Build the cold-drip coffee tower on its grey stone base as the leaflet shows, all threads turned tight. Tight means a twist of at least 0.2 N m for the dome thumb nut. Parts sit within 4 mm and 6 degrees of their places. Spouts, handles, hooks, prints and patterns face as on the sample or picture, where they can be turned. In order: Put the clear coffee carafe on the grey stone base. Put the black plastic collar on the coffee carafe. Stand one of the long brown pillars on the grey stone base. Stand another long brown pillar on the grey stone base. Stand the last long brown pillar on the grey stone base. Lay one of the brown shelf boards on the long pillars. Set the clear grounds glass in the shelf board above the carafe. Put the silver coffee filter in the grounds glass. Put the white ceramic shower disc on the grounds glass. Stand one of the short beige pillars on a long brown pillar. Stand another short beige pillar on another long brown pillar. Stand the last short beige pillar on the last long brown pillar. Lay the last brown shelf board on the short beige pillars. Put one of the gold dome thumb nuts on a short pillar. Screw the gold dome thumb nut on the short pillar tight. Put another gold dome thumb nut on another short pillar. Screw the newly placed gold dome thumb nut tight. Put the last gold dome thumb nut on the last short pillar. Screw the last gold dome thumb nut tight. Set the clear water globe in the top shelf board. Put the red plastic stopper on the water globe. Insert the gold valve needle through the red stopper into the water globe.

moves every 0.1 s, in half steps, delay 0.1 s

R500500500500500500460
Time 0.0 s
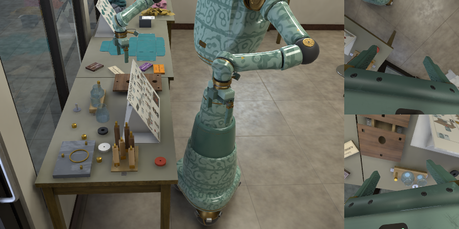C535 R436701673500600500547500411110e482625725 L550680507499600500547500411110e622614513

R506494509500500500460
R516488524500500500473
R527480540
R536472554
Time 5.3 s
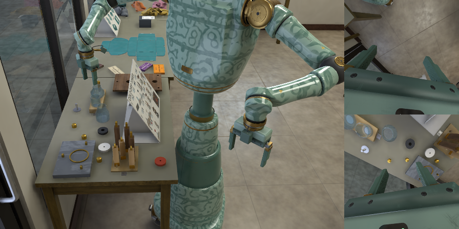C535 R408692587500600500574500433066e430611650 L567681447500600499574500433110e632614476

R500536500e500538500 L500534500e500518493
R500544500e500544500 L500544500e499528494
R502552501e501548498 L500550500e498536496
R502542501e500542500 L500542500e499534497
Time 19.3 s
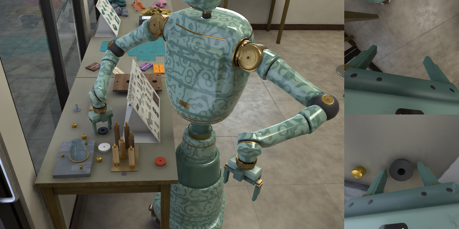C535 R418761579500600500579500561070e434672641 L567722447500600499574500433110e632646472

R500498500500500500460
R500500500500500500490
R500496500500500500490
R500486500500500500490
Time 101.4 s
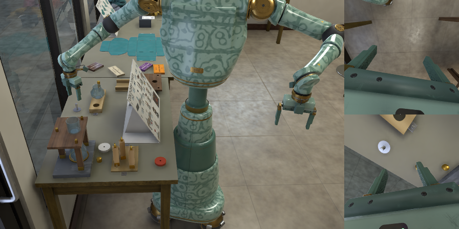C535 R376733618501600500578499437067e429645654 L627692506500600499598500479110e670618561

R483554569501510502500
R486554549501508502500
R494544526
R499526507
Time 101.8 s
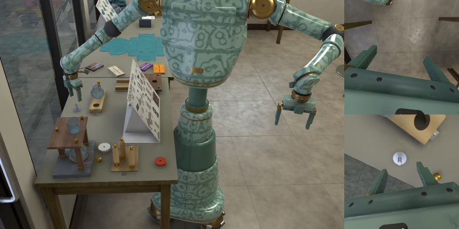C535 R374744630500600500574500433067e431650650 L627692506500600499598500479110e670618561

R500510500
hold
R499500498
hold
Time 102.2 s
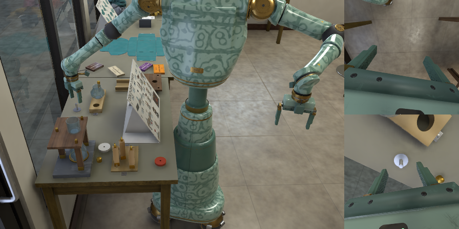C535 R374746630500600500574500433067e431650648 L627692506500600499598500479110e670618561

hold
hold
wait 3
R495518498500500500461
R493538499
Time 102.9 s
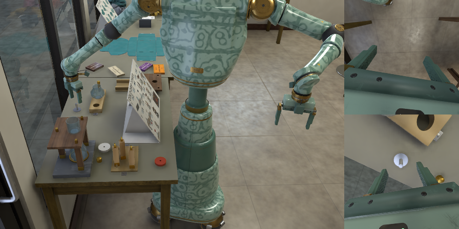C535 R373747630500600500574500433059e430651646 L627692506500600499598500479110e670618561

R495540498
R499532498
R500518500
hold
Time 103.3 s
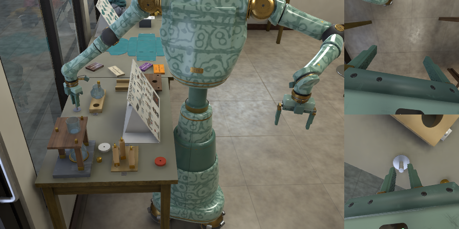C535 R372754629500600500574500433028e429654638 L627692506500600499598500479110e670618561

hold
R500500500
R500500500500502500472
hold
hold
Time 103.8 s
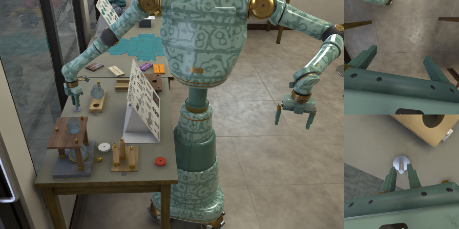C535 R372754630500600500574500432011e429654636 L627692506500600499598500479110e670618561

hold
R500498500
R500486500
R501472497
R504458491500502500500
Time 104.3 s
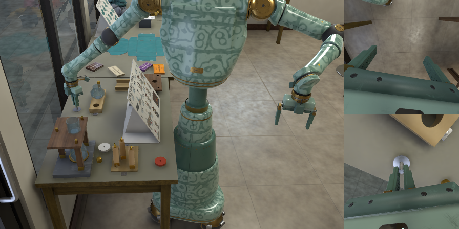C535 R372753629500600500574500432011e429654638 L627692506500600499598500479110e670618561

R505446477499506498500
R511438453499508498500
R515434431500510500500
R519436417502512499500e492484511
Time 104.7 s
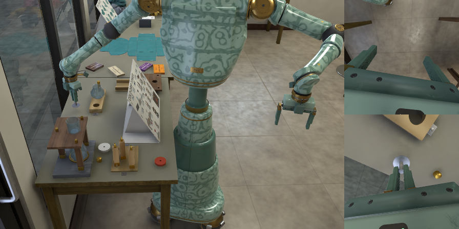C535 R374741622500600500570500429011e430648650 L627692506500600499598500479110e670618561

R520440412501514497500
R519442410499514498500
R518442408499514498500
R517442409499514498500
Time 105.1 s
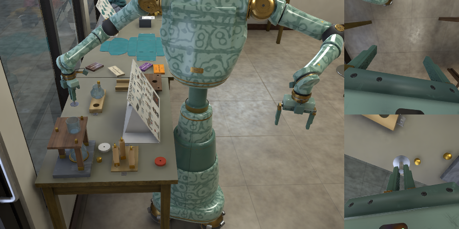C535 R379728603500600501563500422011e426645648 L627692506500600499598500479110e670618561

R519442410499514498500
R519442410500516500500
R518440411500516500500
R518440411499516498500
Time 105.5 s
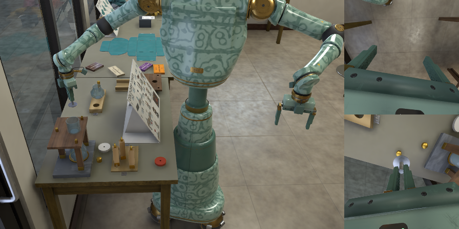C535 R383715583500600501553501415011e419641641 L627692506500600499598500479110e670618561

R519442410499516498500e475488445
R519442410500514500500
R520442412500514500500
R519442413498514501500
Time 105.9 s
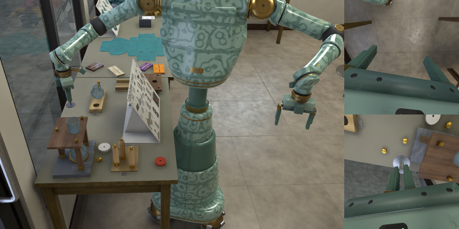C535 R386704566500600501545501411011e415639631 L627692506500600499598500479110e670618561

R518442411497514499500
R519442410499514498500e499502419
R521446409500514500500e505506413
R521458409498512501500e511506412
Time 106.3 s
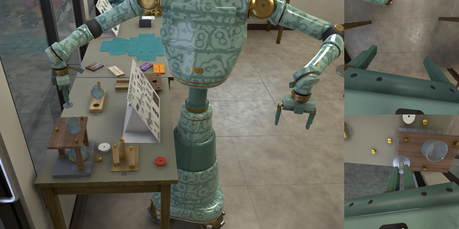C535 R391690544501600501533500406011e413638610 L627692506500600499598500479110e670618561

R519474414498510501500e518506415
R514502433498508501500
R510528456498508501500
R505536477
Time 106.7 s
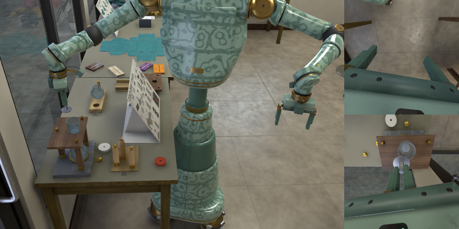C535 R395688528501600501526500403010e417640595 L627692506500600499598500479110e670618561

R502532492
R500520500
hold
hold
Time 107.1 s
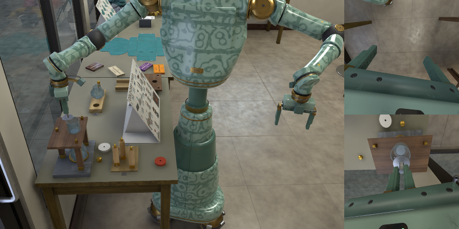C535 R395694526500600500525500403010e419642594 L627692506500600499598500479110e670618561

hold
R508502502
R516506505500502500500
R519508506
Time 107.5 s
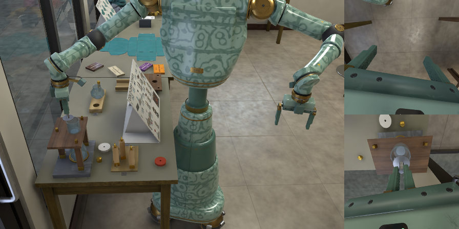C535 R397694526500600500524500403010e419642595 L627692506500600499598500479110e670618561

R516510505502500499500
R513512502
R507518501
R503528501
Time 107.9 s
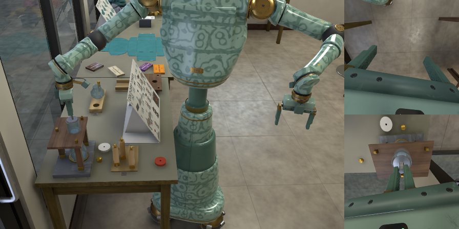C535 R399697527501600501524500403010e420643596 L627692506500600499598500479110e670618561

R500536500
R500544500
R501548502
R501540502
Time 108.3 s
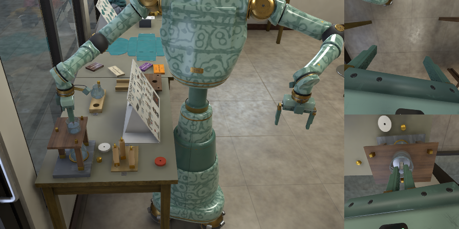C535 R399707527501600501524501403010e423647595 L627692506500600499598500479110e670618561

R500526500
R500512500
hold
hold
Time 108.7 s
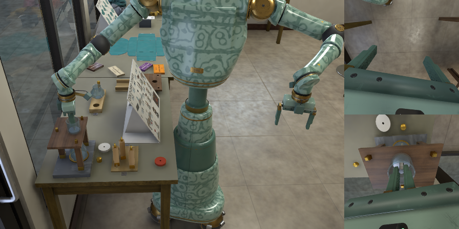C535 R399710527500600500524500403010e424648594 L627692506500600499598500479110e670618561

R501500502500500500510
R501500502501500502509
R498500501
R500500500500500500500
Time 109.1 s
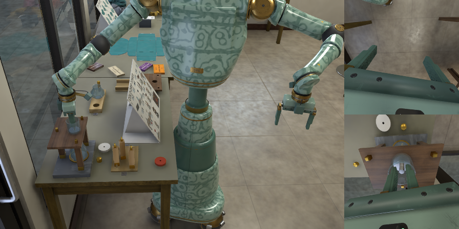C535 R399710527500600501524501403019e424648594 L627692506500600499598500479110e670618561

R500492500
R500478500
R501460502
R504444503
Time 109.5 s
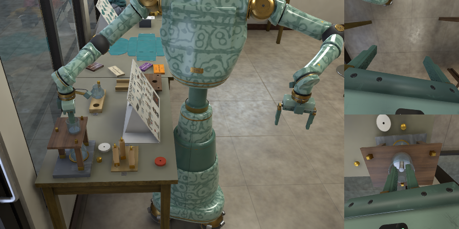C535 R400706527500600501524501403019e422646595 L627692506500600499598500479110e670618561

R515446510500502500500
R530462522
R550482537500502500500
R568494550500504500500e491504559
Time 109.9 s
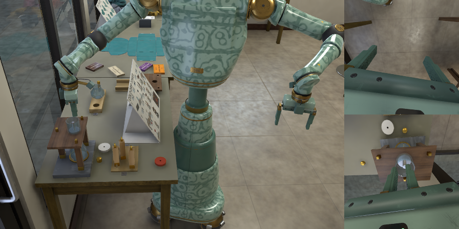C535 R404698530499600500523500403019e419644599 L627692506500600499598500479110e670618561

R572512552e498510556
R561534544501504497500
R548560533501504497500
R536584524501504497500
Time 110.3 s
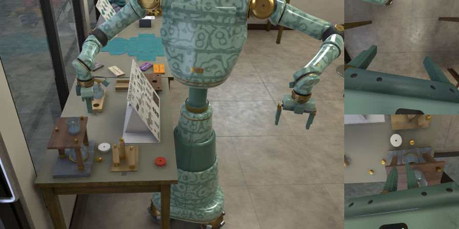C535 R419704540500600500520500402019e420648613 L627692506500600499598500479110e670618561

R526600518500506500500
R519606515500506500500
R518608513500504500500
R515608510498504501500
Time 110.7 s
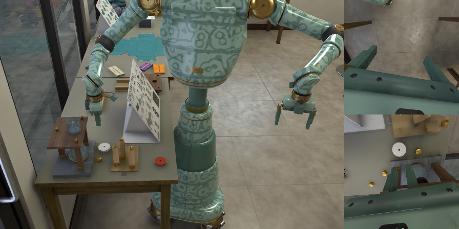C535 R424727544500600501517501401019e428657614 L627692506500600499598500479110e670618561

R512606509498504501500
R511602508498504501500
R507584505
R505560504
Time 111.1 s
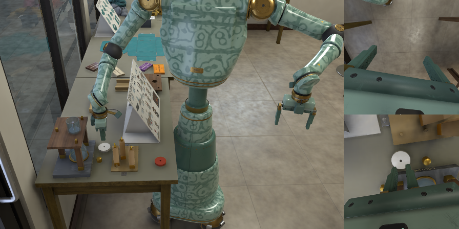C535 R426748545500600500514500401019e436663610 L627692506500600499598500479110e670618561

R503534501
R500514500500502500500
hold
R500498500
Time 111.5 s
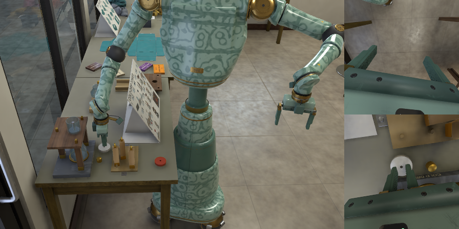C535 R426753546500600500513500401019e438665608 L627692506500600499598500479110e670618561

hold
R500498500500500500540
R498500501500500500540
R498500501500500500537
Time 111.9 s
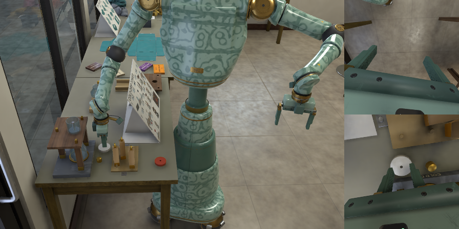C535 R426753545500600500513500401052e438665609 L627692506500600499598500479110e670618561

hold
hold
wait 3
R498508501
R494524501
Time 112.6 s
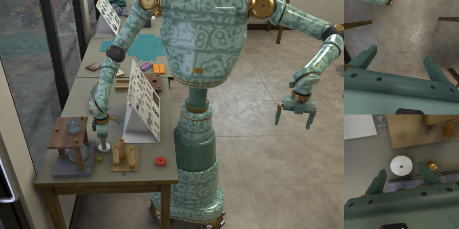C535 R426753546500600500513500401074e438665608 L627692506500600499598500479110e670618561

R494532501498498501500
R497532499
R500522500
hold
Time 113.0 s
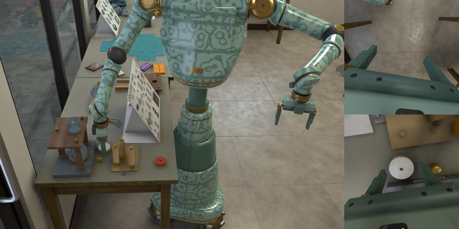C535 R425760546500600500514500401074e441666605 L627692506500600499598500479110e670618561

R502502499
hold
hold
R499498503500502500460
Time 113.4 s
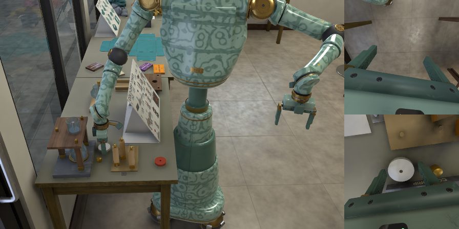C535 R425760546499600500514500401074e441666604 L627692506500600499598500479110e670618561

R499498503500502500460
R500500500500500500460
R500500500500500500490
R500492500500500500490
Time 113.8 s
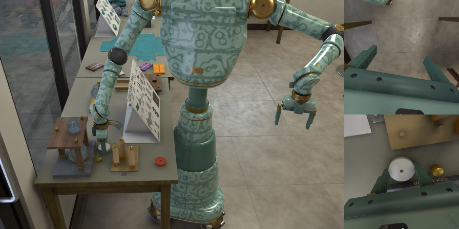C535 R425760546499600500514500401057e441666604 L627692506500600499598500479110e670618561

R500480500500500500490
R500464500
R498448501
R498428501
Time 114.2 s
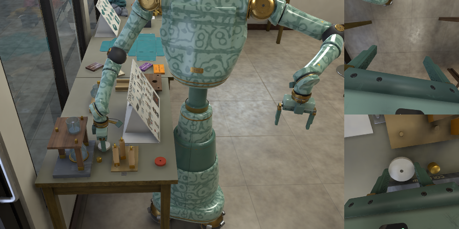C535 R425755546499600499514500401057e438665609 L627692506500600499598500479110e670618561

R500410500
R501398502
R499394503
R498394501502498499500
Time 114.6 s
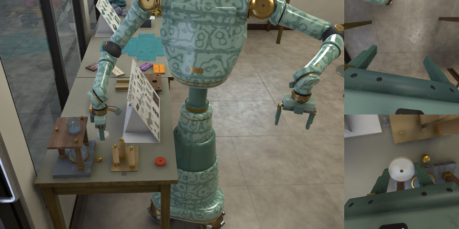C535 R425735546499600499513499401057e430659616 L627692506500600499598500479110e670618561

R498396501
R496396497502494499500
R492394493502486499500
R482398487500478500500
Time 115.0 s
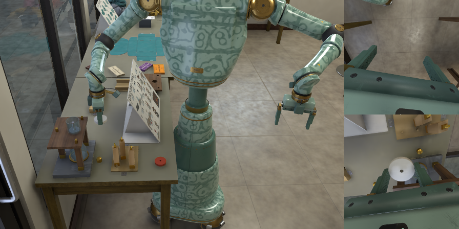C535 R425712545499600500517500402057e421650617 L627692506500600499598500479110e670618561

R469408480499476498500e469460480
R455426468501476497500
R440450457502476499500
R429472450500476500500
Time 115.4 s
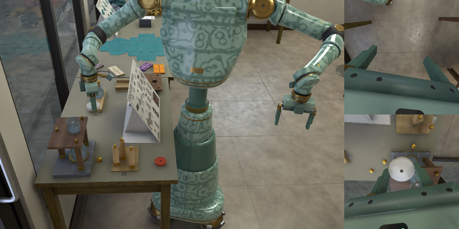C535 R417694540500600500535500406057e416643611 L627692506500600499598500479110e670618561

R421490443500474500500
R422506444498476501500
R435522451499480503500
R455530468499486503500
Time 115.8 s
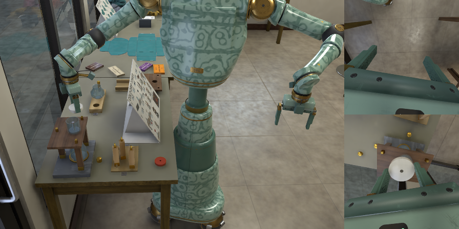C535 R401693528501600500551500414057e419643596 L627692506500600499598500479110e670618561

R478534485499492503500
R494528497498496501500
hold
hold
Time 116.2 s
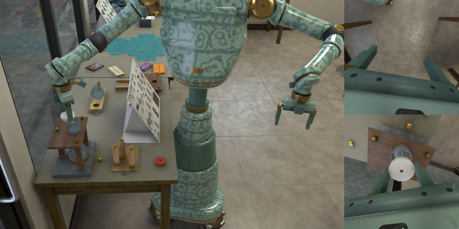C535 R396699525501600500556500417057e421644593 L627692506500600499598500479110e670618561

R500500500
hold
R503500501
R506502503
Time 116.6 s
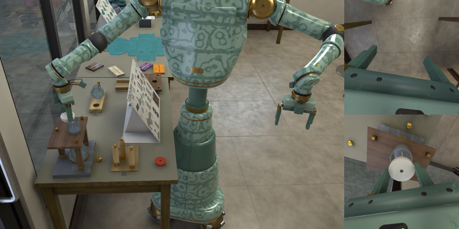C535 R396699525500600500556500417057e421644593 L627692506500600499598500479110e670618561

R509504504
R509504504501500502500
R508504502
R506504503
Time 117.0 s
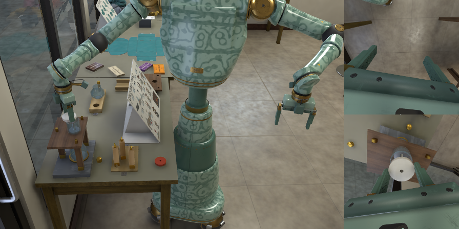C535 R398700526500600500556501417057e422645594 L627692506500600499598500479110e670618561

R507504505
R507506505
R506508503
R503508501
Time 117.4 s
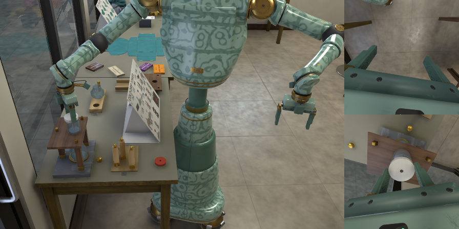C535 R399702527500600500556501417057e422646595 L627692506500600499598500479110e670618561

R500508500
R500508500
R501510502
R501510502
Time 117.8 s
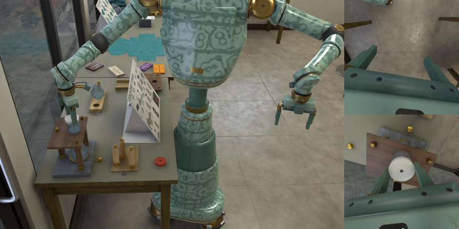C535 R399704527500600501556501417057e422646595 L627692506500600499598500479110e670618561

R500498500
hold
hold
hold
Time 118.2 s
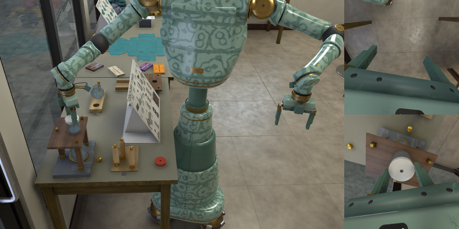C535 R400704526500600501556501417057e422646595 L627692506500600499598500479110e670618561

hold
hold
R501500502500500500512
hold
hold
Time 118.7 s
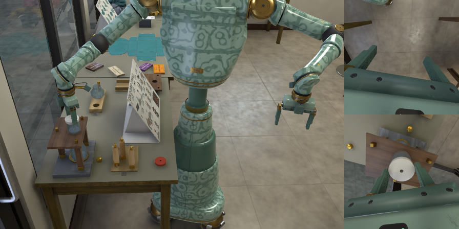C535 R400704527500600501556501417069e422647595 L627692506500600499598500479110e670618561

hold
R500498500
R500488500
R500474500
R512462498500494500500
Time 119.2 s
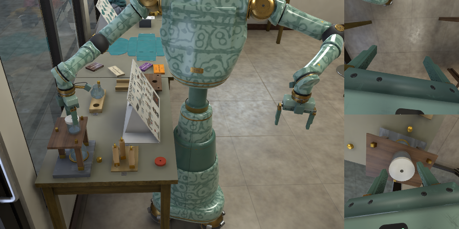C535 R400702527500600501556501417069e422646595 L627692506500600499598500479110e670618561

R529458495500484500500
R553468492500476500500
R576480486500470500500
R586492483500466500500
